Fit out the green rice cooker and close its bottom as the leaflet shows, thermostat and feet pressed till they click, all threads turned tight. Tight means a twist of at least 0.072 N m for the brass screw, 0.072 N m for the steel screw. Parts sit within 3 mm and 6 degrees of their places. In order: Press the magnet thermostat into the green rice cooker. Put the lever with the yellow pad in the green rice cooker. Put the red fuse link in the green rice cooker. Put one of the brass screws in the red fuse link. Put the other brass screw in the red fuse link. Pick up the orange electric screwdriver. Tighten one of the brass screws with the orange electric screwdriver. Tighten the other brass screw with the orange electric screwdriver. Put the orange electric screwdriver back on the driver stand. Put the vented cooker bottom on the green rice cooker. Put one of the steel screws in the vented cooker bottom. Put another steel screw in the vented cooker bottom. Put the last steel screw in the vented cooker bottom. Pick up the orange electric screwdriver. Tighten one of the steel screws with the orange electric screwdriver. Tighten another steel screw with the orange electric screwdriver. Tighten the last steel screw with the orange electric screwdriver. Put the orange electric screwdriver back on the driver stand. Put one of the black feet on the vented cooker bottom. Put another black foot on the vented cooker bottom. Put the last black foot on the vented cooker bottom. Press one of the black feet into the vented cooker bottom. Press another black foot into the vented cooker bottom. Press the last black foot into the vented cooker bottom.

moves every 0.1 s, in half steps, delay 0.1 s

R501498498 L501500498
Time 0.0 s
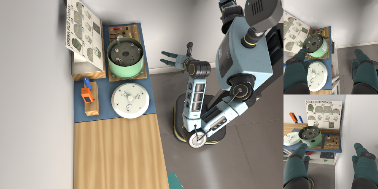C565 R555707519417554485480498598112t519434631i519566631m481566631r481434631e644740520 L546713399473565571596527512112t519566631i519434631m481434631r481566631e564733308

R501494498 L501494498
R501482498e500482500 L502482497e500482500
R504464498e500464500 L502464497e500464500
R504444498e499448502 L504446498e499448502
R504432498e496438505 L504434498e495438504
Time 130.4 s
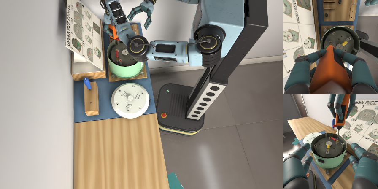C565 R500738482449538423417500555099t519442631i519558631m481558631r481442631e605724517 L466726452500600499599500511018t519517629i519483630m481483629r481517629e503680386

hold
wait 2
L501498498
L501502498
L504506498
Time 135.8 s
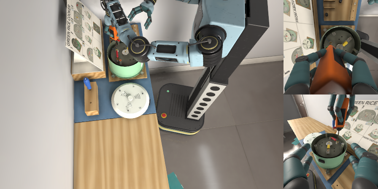C565 R500737482448538423417500555099t519442631i519558631m481558631r481442631e604724517 L467728452500600499599500512018t520517628i519483630m481484629r481518629e503681386

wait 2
L501508498
hold
L501506498i501548454m501547456r501451454
Li501548454m501547456r501451454
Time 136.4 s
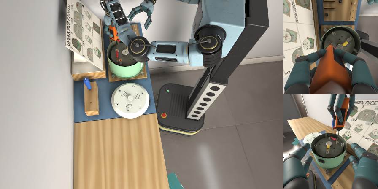C565 R500737482449538423417500555099t519442631i519558631m481558631r481442631e604724517 L467728452500600499599500512018t520517628i519483630m481484629r481517629e503681386

Li501548454m501547456r501451454
Li501548454m501547456r501451454
Li501548454m501547456r501451454
Li501548454m501547456r501451454
Li501548454m501547456r501451454
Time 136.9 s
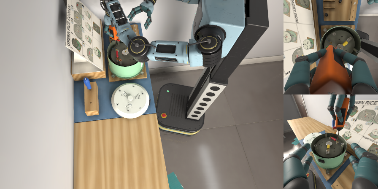C565 R500738482449538423417500555099t519442631i519558631m481558631r481442631e604724517 L467728452500600499599500511018t520517628i519483630m481484629r481517629e503681386

Lt497468480i501548455m501547457r501451455
Li501548455m501547457r501451455
Li501548454m501547456r501451454
Li501548454m501547456r501451454
Li501548454m501547456r501451454
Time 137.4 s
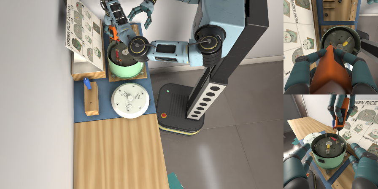C565 R500738482449538423417500555099t519442631i519558631m481558631r481442631e604724517 L467728452500600499599500511018t519517629i519483630m481484629r481517629e503681386

L501496496t499467480i501548455m501547456r501452455
L501480496i501548455m502547456r501452455
L494460481502498501500i501548454m502547456r501451454
L482440453502490501500i501548454m502547456r501451454
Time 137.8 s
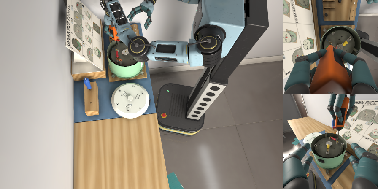C565 R500738482449538423417500555099t519442631i519558631m481558631r481442631e604724517 L467728452500600499599500511018t520517629i519483630m481484629r481517629e503681386

L470432419502480501500t499467478i500548456m500547457r500452456
L462450389500472500500
L451466373500466500500
L444476366500464500500
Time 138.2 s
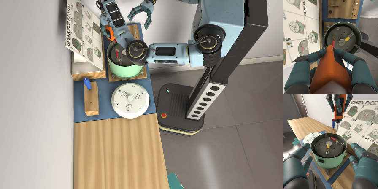C565 R500737482449537423417500555099t519442631i519558631m481558631r481442631e605724517 L463720443500600500598500519018t520517628i519483630m481484629r481517629e502679378

L444484363500466500500e502494412
L445492361500468500500e507496416
L448498361500470500500e509492420
L449506359499470502500
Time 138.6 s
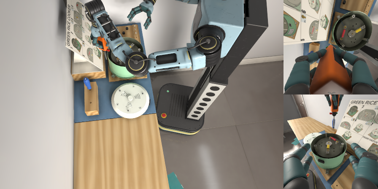C565 R500738482449538423417500555099t519442631i519558631m481558631r481442631e605724517 L453717422500600500593500537018t520517628i519483630m481484629r481517629e502678364

L448508361499472502500
L448512361499474502500
L447512362500474500500
L447514362500474500500
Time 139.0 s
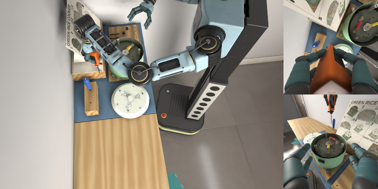C565 R500738481449538423417500555099t519442631i519558631m481558631r481442631e605724517 L445719400500600500586500551017t520517628i519483630m481484629r481517629e504678352

L449522366500472500500
L452540372499468502500
L460566392499466502500
L470592419499466502500
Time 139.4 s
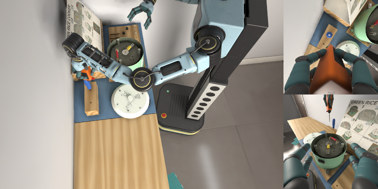C565 R500738481449538423417500555099t519442631i519558631m481558631r481442631e605724517 L436722379500600501578499563017t520517628i519483630m481484629r481517629e506677347

L482600450499468502500
L492590474499474502500
L500564490499482502500
L504536498
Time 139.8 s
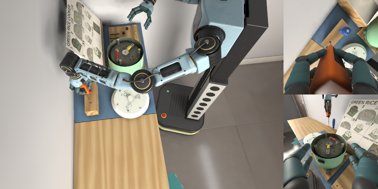C565 R500738481449538423417500555099t519442631i519558631m481558631r481442631e605724517 L432737368500600501565499576017t520517628i519483630m481484629r481517629e506681348

hold
hold
L503498502
hold
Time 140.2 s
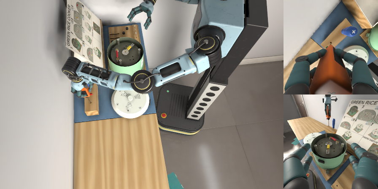C565 R500738481449538423417500555099t519442631i519558631m481558631r481442631e605724517 L432742368500600500562500578017t520517628i519483630m481484629r481517629e507683348

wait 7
L503496502
Le498492503
hold
hold
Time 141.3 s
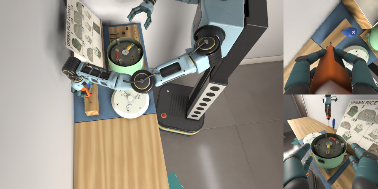C565 R500738481449538423417500555099t519442631i519558631m481558631r481442631e605724517 L432742368499600500562500578017t520517628i519483630m481484629r481517629e506683349

hold
hold
L506508499502498501500
L506522499
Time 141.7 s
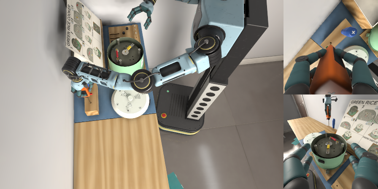C565 R500738481449538423417500555099t519442631i519558631m481558631r481442631e605724517 L432742368499600500562500578017t520517628i519483630m481484629r481517629e506683348

L506542499
L503554500
L503562500
L503564500
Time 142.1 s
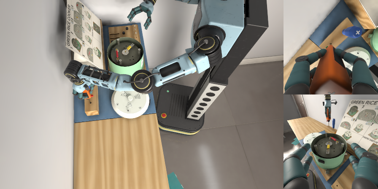C565 R500738481449538423417500555099t519442631i519558631m481558631r481442631e605724517 L432749368499600501561500579017t520517628i519483630m481484629r481517629e507685349

L504560501500500500500
L504550501
L504532501
hold
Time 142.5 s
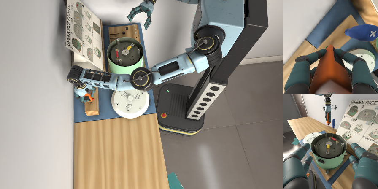C565 R500738481449538423417500555099t519442631i519558631m481558631r481442631e605724517 L432759368500600501561499579017t520517628i519483630m481484629r481517629e506688354

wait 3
Lt498474486i501541470m501540471r501459470
Lt499490496i500517493m500516493r500483493
Lt500501500i500499500m500499500r500501500
Lt500503500i500497500m500497500r500503500
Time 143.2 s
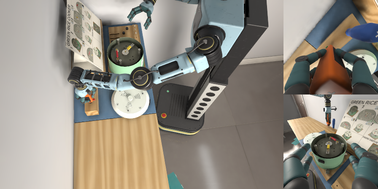C565 R500738481449538423417500555099t519442631i519558631m481558631r481442631e605724517 L432760368499600501561499579020t520518629i519482630m481483630r481518630e506688355

Lt500504500i500496500m500496500r500504500
Lt499519501i500481500m500481500r500518500
Lt499524501i500477500m500476500r500523500
Lt499517502i500482501m500481501r500518501
Lt499505501i500493501m500492501r500507501
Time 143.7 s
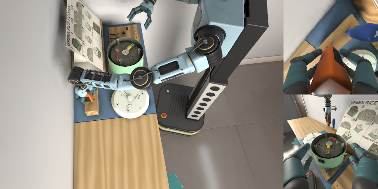C565 R500738481449538423417500555099t519442631i519558631m481558631r481442631e605724517 L432760368499600501561499579051t520534630i519467631m481468630r481532630e506688355

L503500500m500499501
hold
Li500501500m500501500
hold
hold
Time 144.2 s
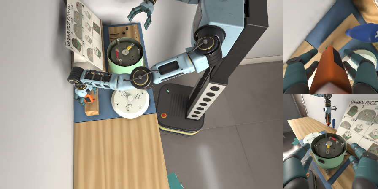C565 R500738481449538423417500555099t519442631i519558631m481558631r481442631e605724517 L432760368499600501561499579063t519539631i519460631m481461631r481539631e506688355

L504480501
L504458501
L503424500
L504398501
L506374499
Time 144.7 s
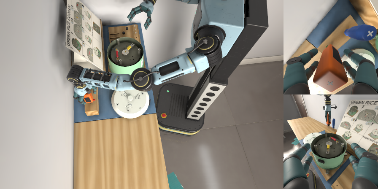C565 R500738481449538423417500555099t519442631i519558631m481558631r481442631e605724517 L432755368499600501561500579063t519539631i519461631m481461631r481539631e507687352

L510370500503500502500t500499500i500501500m500502500r500498500e502456457
L523404502511502513500m500501500r500499500
L542450503521502522500
L558492505529504531500t500495500i500507500m500507500r500493500
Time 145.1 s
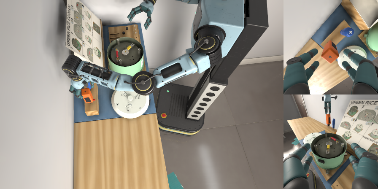C565 R500738482449538423417500555099t519442631i519558631m481558631r481442631e605724517 L432737368497600503562500579062t519539631i519461631m481462631r481538631e508682344

L567514506533504536500t500499500i500501500m500501500r500499500
L570524509535506537500t500494499i500509499m500509499r500491499
L571528512535506537500t500501500i500499500m500499500r500501500
L569530513535506537500t500501500i500499500
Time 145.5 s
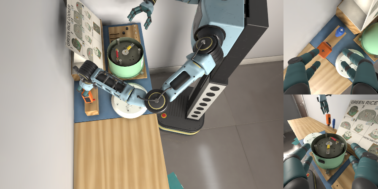C565 R500737481449538423417500555099t519442631i519558631m481558631r481442631e605724517 L441737369479596518563500578055t519536631i519465631m481465631r481535631e521685326

L569532513535506537500t500501500i500498500m500497500r500503500
L568532512535508537500
L569534513535508537500t500499500i500502500m500502500r500498500
L571538514536512536500i500501500m500501500r500499500
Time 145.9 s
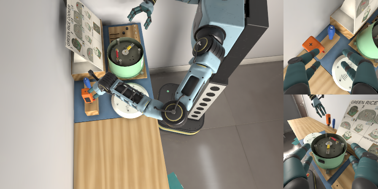C565 R500738481449538423417500555099t519442631i519558631m481558631r481442631e604724517 L450742372461585535566499575055t519536631i519465631m481464631r481536631e537681313

L574544514537518531500
L569548510533526526500t500499500
L561554507528530520500t500498500i500501500m500501500r500499500
L552558503523534516500t500496500i500506499m500506499r500494499
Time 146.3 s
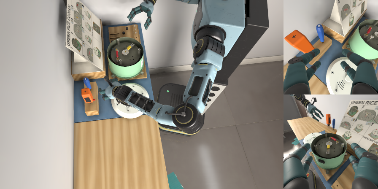C565 R500738481449538423417500555099t519442631i519558631m481558631r481442631e604724517 L461748375452569554573497568054t519535631i519465631m481465631r481535631e545675308

L551562505521538512500t500498500i500502500m500502500r500498500
L550560506522542511500t500495499i500507499m500507499r500493499
L553558509522544511500t500499500i500499500m500500501r500501500
L555558510522546511500r500501500
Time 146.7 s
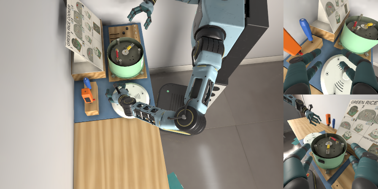C565 R500738481449538423417500555099t519442631i519558631m481558631r481442631e604724517 L470757376460559570585496552047t519532631i519469631m481469631r481531631e548682308

L553560512522546511500t500502501
L553562512520548510500
L553564512519548508500
L552564513517546507500
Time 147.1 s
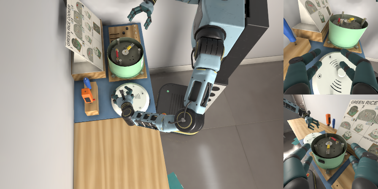C565 R500738481449538423417500555099t519442631i519558631m481558631r481442631e604724517 L478767378476548585596496529048t519532631i519468631m481468631r481532631e551696313

L551560512517544507500
L543550512515538506500
L536538509512530504500
L524524508508520503500
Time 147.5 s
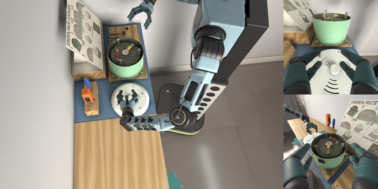C565 R500738481449538423417500555099t519442631i519558631m481558631r481442631e604724517 L486776379496539592600499505048t519532631i519468631m481468631r481532631e547707322

hold
hold
hold
hold
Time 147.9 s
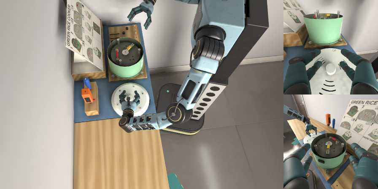C565 R500738481449538423417500555099t519442631i519558631m481558631r481442631e604724517 L489779380503535593600500496048t519532631i519468631m481468631r481532631e545710327

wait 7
L500500500
hold
hold
hold
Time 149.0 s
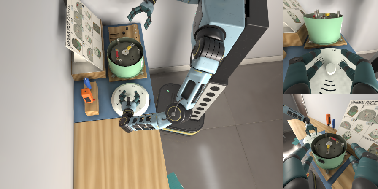C565 R500738481449538423417500555099t519442631i519558631m481558631r481442631e604724517 L489780380504536593600500496048t519532631i519468631m481468631r481532631e545710327

Lm500501499
L502502501t500499500i500501501r500499501
L503506500t500498500m500501500
L503512500t500496499i500505499m500505499r500495499
L503514500t500498500i500502500m500501501r500498500
L502514501r500499500
